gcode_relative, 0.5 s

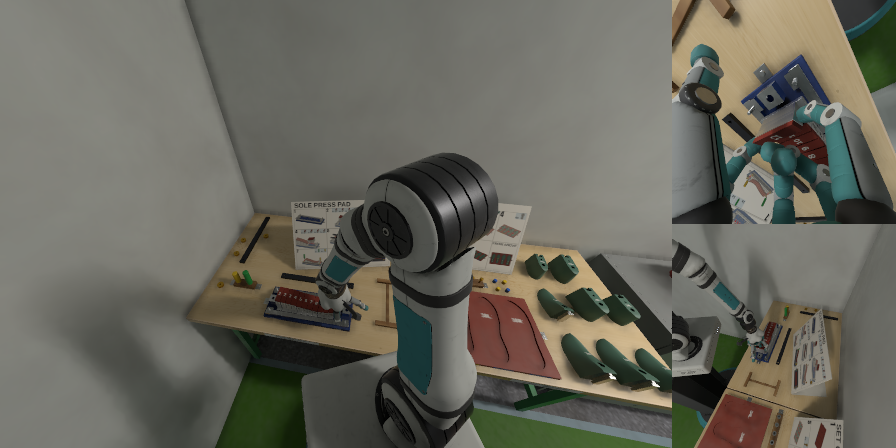R 394 83 878, 19 -8 -98, 39 92 0, 81, tips 0 -108 138, 34 -10 148, -9 -13 117, 13 -18 90, -34 -11 148. Base. Camera 22 169 1634, 70 -16 -69, -23 -97 0

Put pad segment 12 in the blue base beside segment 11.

G91 G1 X-0.2 Y-0.1 Z-2.0 A0.0 B0.0 C0.0 S81.1
